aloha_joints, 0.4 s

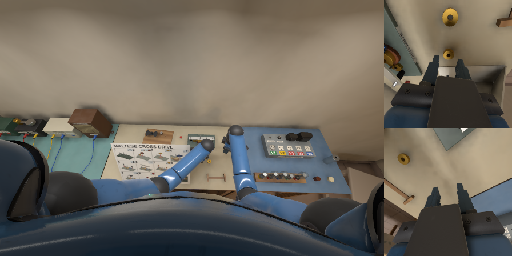R joints -4 5 86 0 -92 -66, 470 -186 88, 0 0 -100, 94 -34 0, 39. L joints -39 10 72 -9 -87 -61, 404 -6 45, 3 17 -98, -98 20 0, 39. Torso joints 831. Base. Camera 98 6 941, 51 5 -86, 9 -100 0
[-0.686, 0.179, 1.255, -0.152, -1.521, -1.069, 0.41, -0.076, 0.095, 1.510, 0.000, -1.602, -1.143, 0.42, 0.831, 0.000, 0.000, 0.000]

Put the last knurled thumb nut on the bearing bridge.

[-0.689, 0.192, 1.179, -0.159, -1.453, -1.054, 0.41, -0.076, 0.095, 1.509, 0.000, -1.602, -1.144, 0.42, 0.831, 0.000, 0.000, 0.000]
